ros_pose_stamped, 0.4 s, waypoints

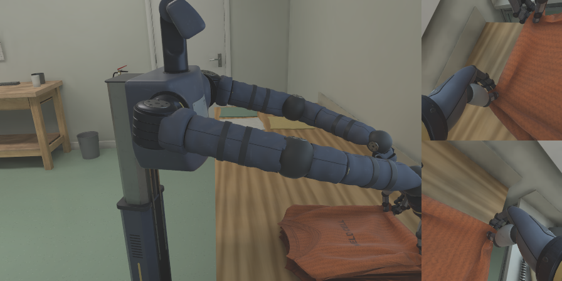R 733 -108 887, -22 -3 -97, 97 12 -22, 4, tips 15 42 123, 21 61 126, 4 62 125, -12 57 122, -27 58 109. L 693 101 887, -22 7 -97, -93 29 23, 6, tips 18 -38 124, 21 -59 125, 4 -59 125, -12 -57 122, -27 -57 109. Base. Camera 405 -955 1490, -25 91 -34, 97 25 -4
right_pose: {position: {x: 0.7334, y: -0.1080, z: 0.8874}, orientation: {x: -0.659, y: -0.744, z: 0.085, w: 0.073}}
right_gripper: {position: 0.0045}
right_thumb: {thumb_x: 0.0147, thumb_y: 0.0418, thumb_z: 0.1225}
right_index: {index_x: 0.0209, index_y: 0.0611, index_z: 0.1256}
right_middle: {middle_x: 0.0038, middle_y: 0.0615, middle_z: 0.1251}
right_ring: {ring_x: -0.0125, ring_y: 0.0566, ring_z: 0.1221}
right_little: {little_x: -0.0272, little_y: 0.0580, little_z: 0.1092}
left_pose: {position: {x: 0.6926, y: 0.1012, z: 0.8870}, orientation: {x: 0.589, y: -0.800, z: -0.093, w: 0.067}}
left_gripper: {position: 0.0057}
left_thumb: {thumb_x: 0.0176, thumb_y: -0.0381, thumb_z: 0.1240}
left_index: {index_x: 0.0210, index_y: -0.0588, index_z: 0.1253}
left_middle: {middle_x: 0.0042, middle_y: -0.0588, middle_z: 0.1252}
left_ring: {ring_x: -0.0124, ring_y: -0.0570, ring_z: 0.1218}
left_little: {little_x: -0.0275, little_y: -0.0574, little_z: 0.1095}
base: {forward: 0.0000, left: 0.0000, turn_left: 0.000}

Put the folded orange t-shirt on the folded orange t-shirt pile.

right_pose: {position: {x: 0.7335, y: -0.1080, z: 0.8882}, orientation: {x: -0.659, y: -0.743, z: 0.085, w: 0.073}}
right_gripper: {position: 0.0140}
right_thumb: {thumb_x: 0.0149, thumb_y: 0.0306, thumb_z: 0.1243}
right_index: {index_x: 0.0209, index_y: 0.0601, index_z: 0.1256}
right_middle: {middle_x: 0.0038, middle_y: 0.0605, middle_z: 0.1251}
right_ring: {ring_x: -0.0125, ring_y: 0.0606, ring_z: 0.1221}
right_little: {little_x: -0.0272, little_y: 0.0630, little_z: 0.1092}
left_pose: {position: {x: 0.6931, y: 0.1016, z: 0.8875}, orientation: {x: 0.589, y: -0.800, z: -0.093, w: 0.067}}
left_gripper: {position: 0.0144}
left_thumb: {thumb_x: 0.0149, thumb_y: -0.0322, thumb_z: 0.1245}
left_index: {index_x: 0.0208, index_y: -0.0605, index_z: 0.1260}
left_middle: {middle_x: 0.0042, middle_y: -0.0609, middle_z: 0.1253}
left_ring: {ring_x: -0.0124, ring_y: -0.0604, ring_z: 0.1219}
left_little: {little_x: -0.0275, little_y: -0.0634, little_z: 0.1095}
